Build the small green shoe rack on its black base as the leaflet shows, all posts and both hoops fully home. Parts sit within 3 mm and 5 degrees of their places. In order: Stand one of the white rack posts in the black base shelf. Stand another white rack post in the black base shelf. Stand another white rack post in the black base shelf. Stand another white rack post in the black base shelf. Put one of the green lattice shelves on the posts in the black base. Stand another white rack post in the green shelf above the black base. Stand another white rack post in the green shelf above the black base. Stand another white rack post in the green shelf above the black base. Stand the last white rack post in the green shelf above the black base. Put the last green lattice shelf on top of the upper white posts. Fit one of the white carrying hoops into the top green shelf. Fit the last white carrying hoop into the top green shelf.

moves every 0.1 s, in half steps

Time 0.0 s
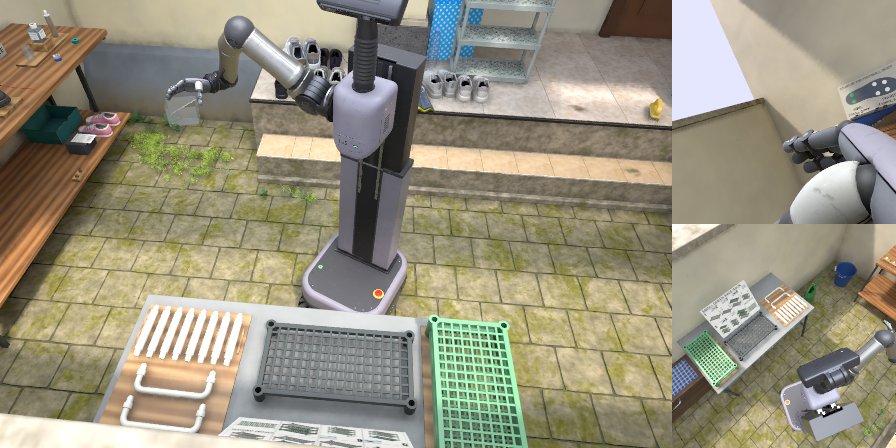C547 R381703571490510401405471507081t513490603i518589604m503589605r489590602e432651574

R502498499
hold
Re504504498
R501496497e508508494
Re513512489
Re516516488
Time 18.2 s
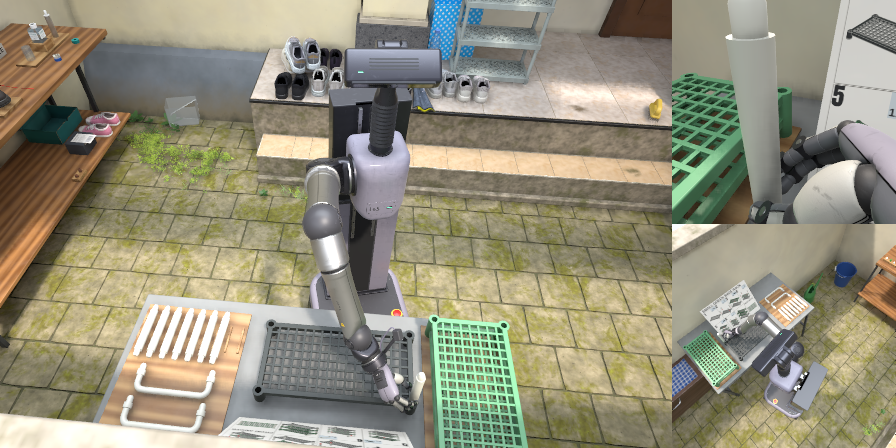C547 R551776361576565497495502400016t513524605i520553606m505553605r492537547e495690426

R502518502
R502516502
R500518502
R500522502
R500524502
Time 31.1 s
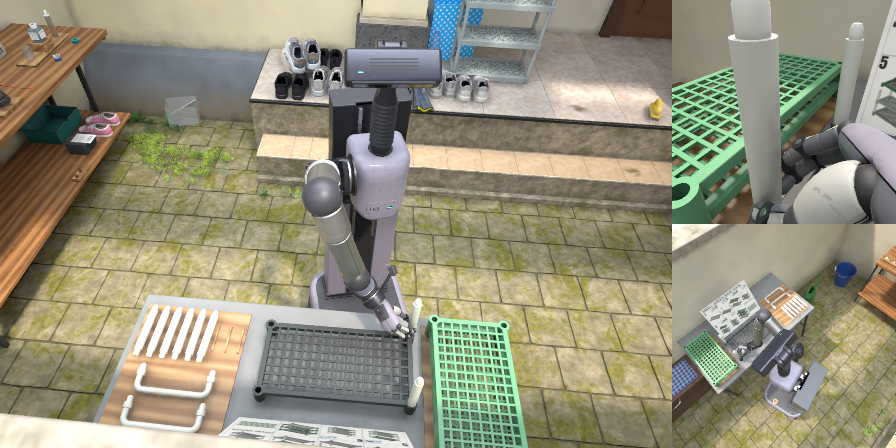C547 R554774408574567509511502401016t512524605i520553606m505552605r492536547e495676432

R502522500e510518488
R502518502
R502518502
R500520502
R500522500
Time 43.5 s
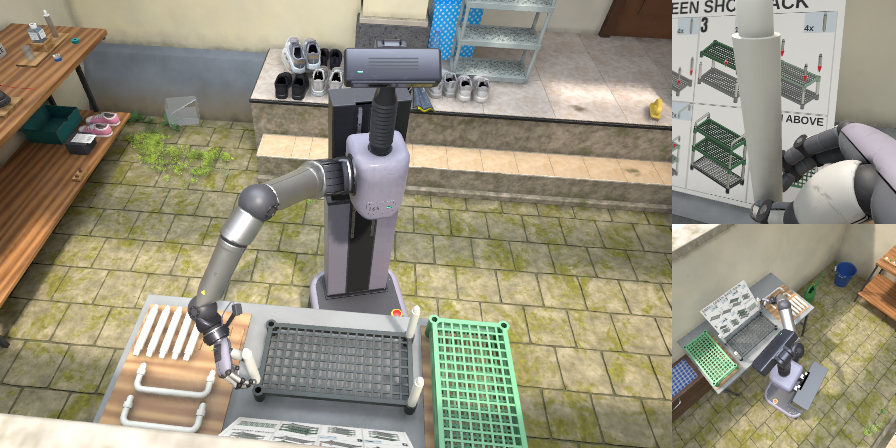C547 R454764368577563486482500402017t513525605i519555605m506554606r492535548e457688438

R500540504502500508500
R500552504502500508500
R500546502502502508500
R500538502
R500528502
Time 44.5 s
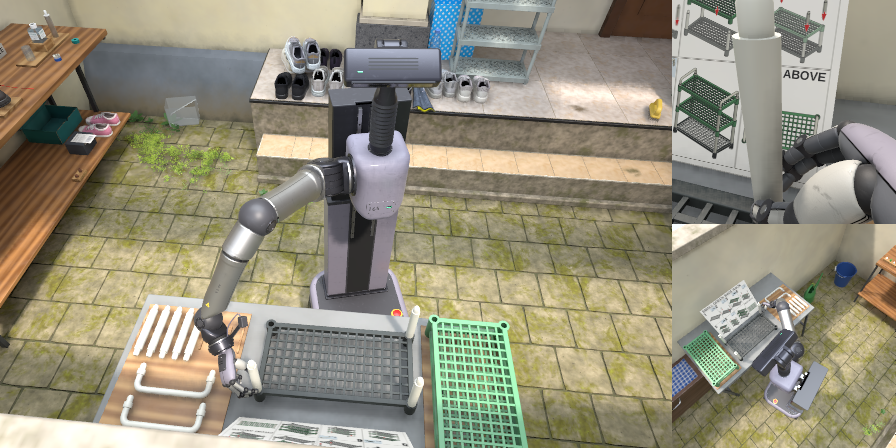C547 R453779368573567487481501402017t513525605i520555605m506554606r492535548e457697435

R500522502
R500516502
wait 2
Rt500511497i500495499m499494498r500501499
Rt500512496i500494498m499493497
Rt500510497i500495499m499495498
Rt500503499i499498499m500498499
R502502502500502500500t500499500i499501500m500501500r500499501
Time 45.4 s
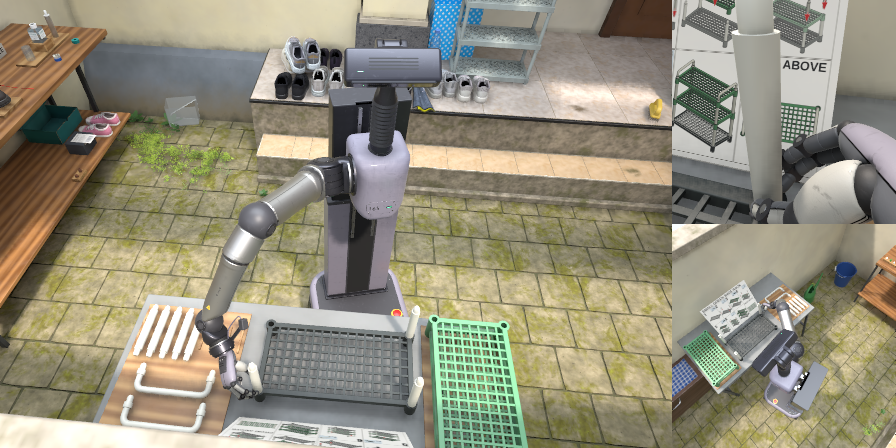C547 R453782368573567486481501402017t513526605i520555605m505554605r492536547e456699435

R502502502500504500500t500498500i499502500m501503500
Rt500497500i500504500m500504500
R502500502502504500500t500496500i500505500m500505501
R498500502502504500500t500492500i500506500m499509501r500499503
R480496505500504502500t499494500i500503500m499510501r500499505
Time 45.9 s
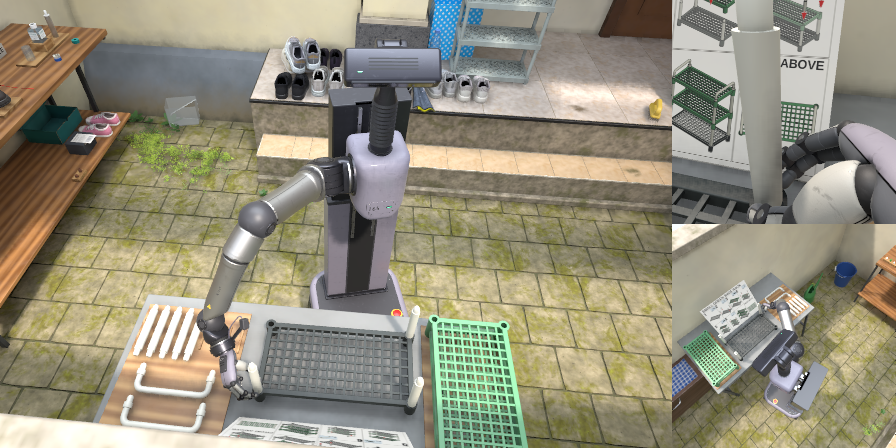C547 R453782369573567485479501402027t513520605i520561605m506559606r492535548e456699435

R462490509498500504500m500504500
R454488511492490512500r500500505
R460488511485480520500m500498500
R466490513481474525500
R470490515479472529500
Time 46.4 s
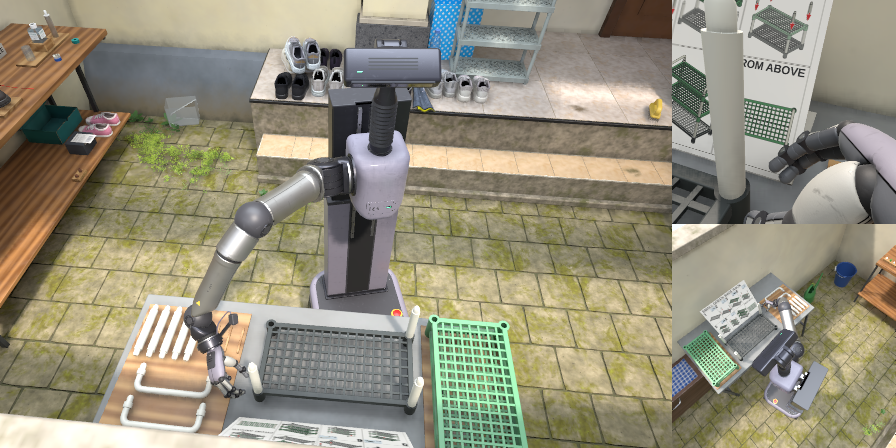C547 R444781370567573486488492401034t513516605i520562605m505563606r492534555e453700436

R469492517479472529500e482506513
R469492519479472529500
R469492521477472529500
R469494523477470529500
R469494525479470529500
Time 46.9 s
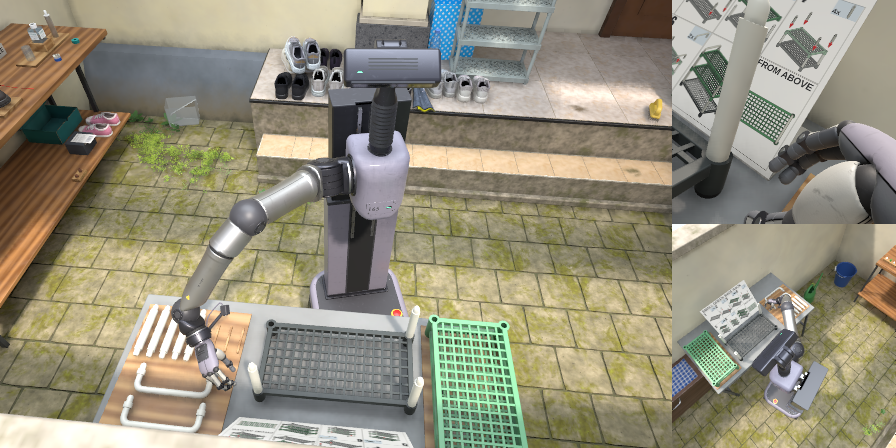C547 R437780374552584486513475404034t513516605i520562605m505563606r492534555e450701439

R467496529479472529500
R467494529479472529500
R465494531479472529500
R465494531479472529500
R465496533479472529500
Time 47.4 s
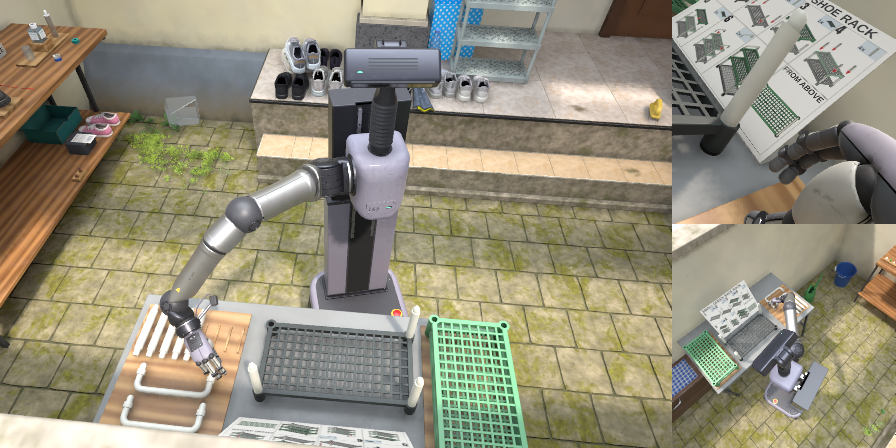C547 R428779381536591481540467415034t513516605i520562605m505563606r492534555e447701442

R465496533479472529500
R465496535479470529500
R463496535479470529500
R463496535479472529500
R465494533479472529500
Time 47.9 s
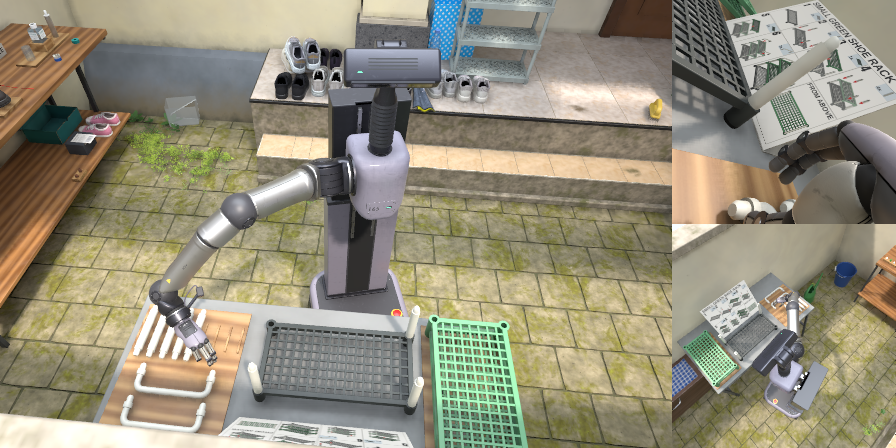C547 R420779387521594473563466430034t513516605i520562605m505563606r492534555e443702445

R465496533479472529500
R467496531479472529500
R467496529479472529500e481504521
R469496529479472529500
R471496527479470529500
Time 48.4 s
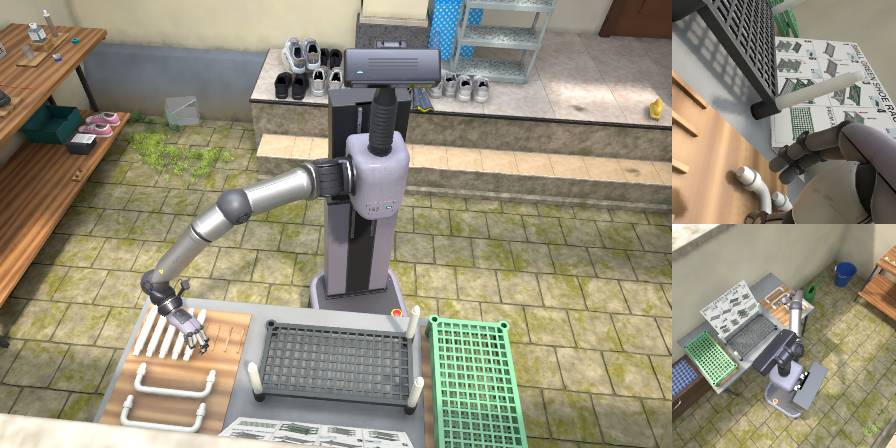C547 R411778394506591459585474454034t513516605i520562605m505563606r492534555e440702449

R473498525479470529500
R475498521479472529500
R479498519479472529500
R483498518479472529500
R490498514479472529500
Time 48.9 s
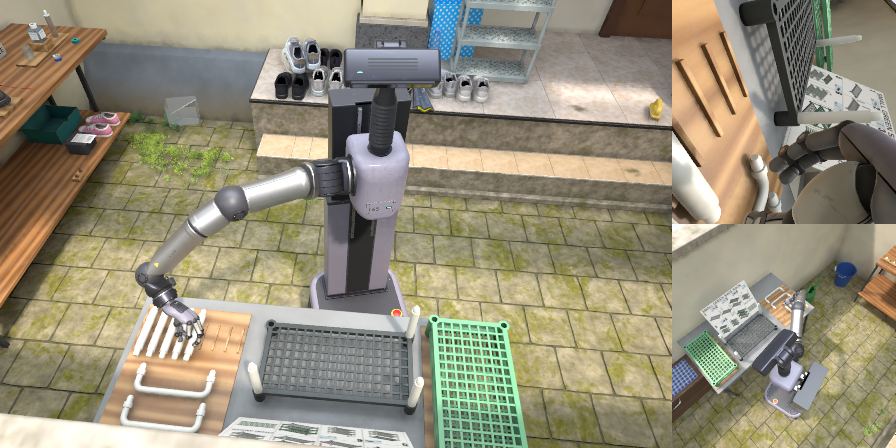C547 R405778398497584445597489477034t513516605i520562605m505563606r492534555e438702452

R494498510479474527500
R498498504485482520500
R500498502494490510500
hold
hold
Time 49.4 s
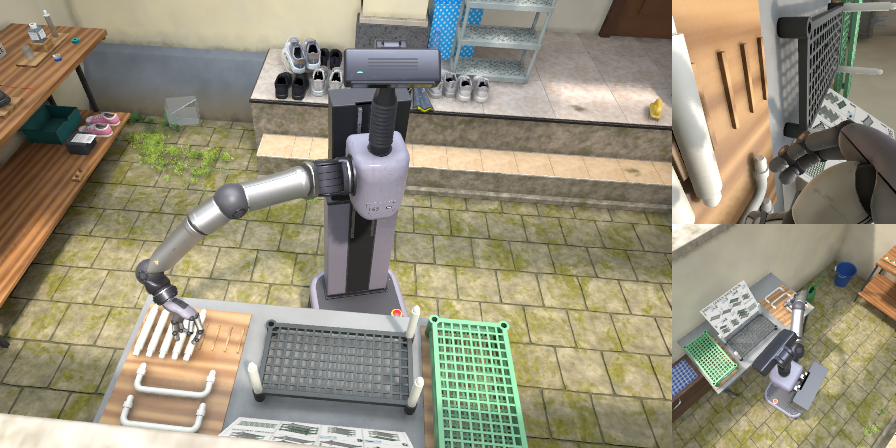C547 R404778399494577437600500490034t513516605i520562605m505563606r492534555e438701452

R500520502500502500500t500502500m500499500
R496542502500504500500t500506499i500497500m500497499
R492552504500506500500t500502500i500498500
R494548504
R500540502
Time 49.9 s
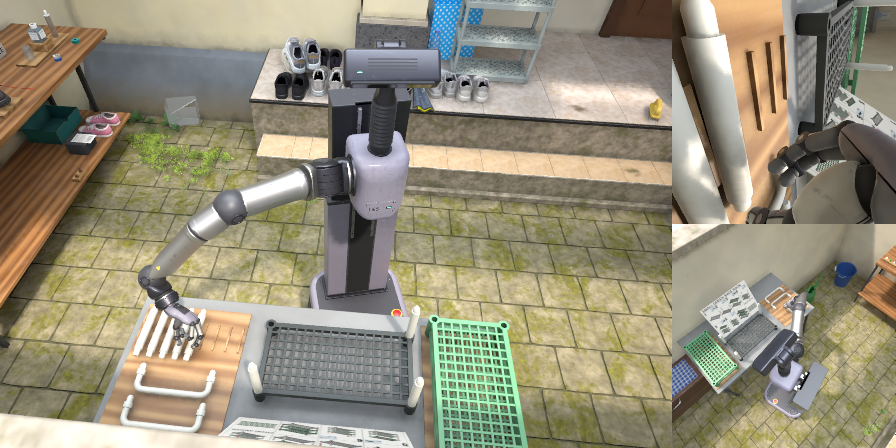C547 R402786399492578437599500488028t513519605i520560605m505560605r492534555e437707453

R504534500
R508528500
R510522500
R508514502
hold
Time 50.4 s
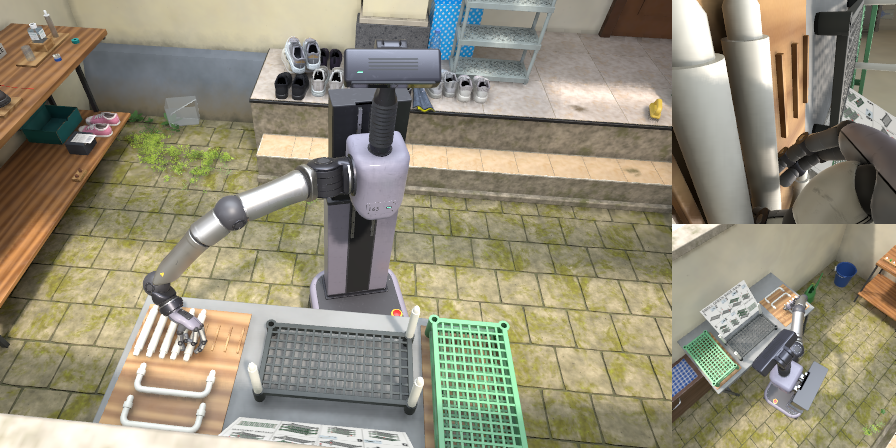C547 R404792399492577437599500488028t512520605i519559605m505560605r492534555e436712453

R502502502
Ri501501500
Rt501499499
Ri502501500
Rt501504500i501497501m500497501
R502502504i501496500m500496500
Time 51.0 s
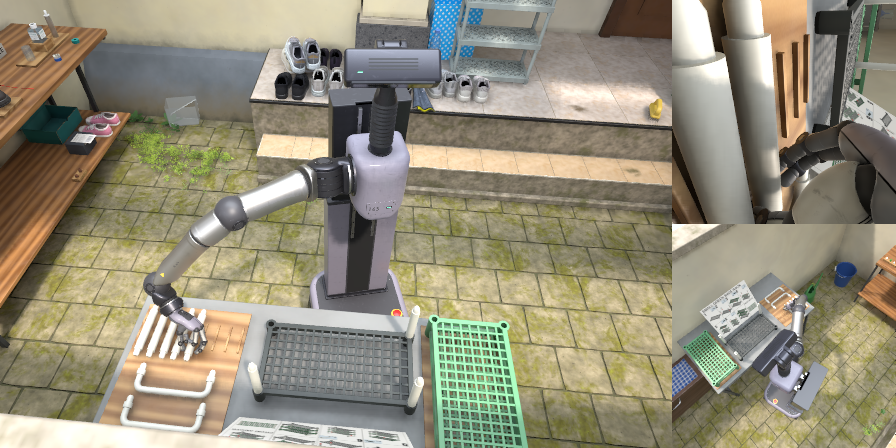C547 R404792399492577437599500488027t513520604i519559605m505559605r492534555e436712453

Rm500496500
Rt500504500i501494500m500495500
Rt499504500m500495500
Rt499502500i501495500m500495500
Rt500499500i500492500m500501500
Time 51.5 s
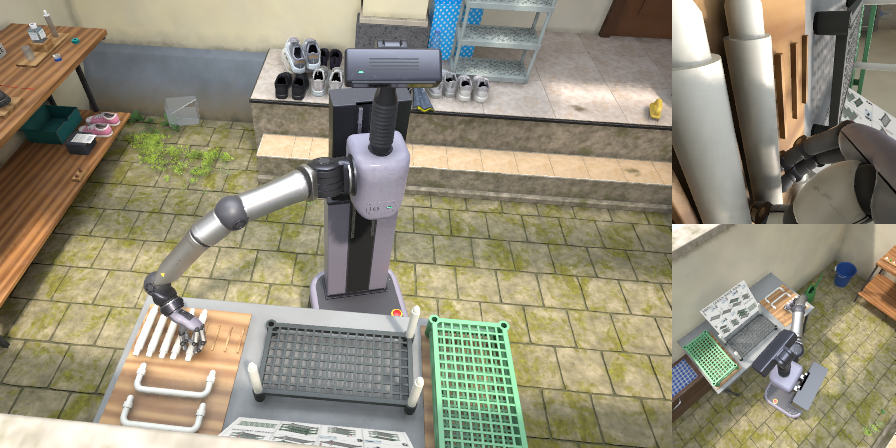C547 R404792399493577437599499488019t513524605i520555606m505554606r492534555e436712453

Ri500492499
Rt500503499i500496499m500498499
Rt500509498i500496498m500495499
Rt501514497i500495498m500493498r500500498
Rt502515496i500493498m500494498
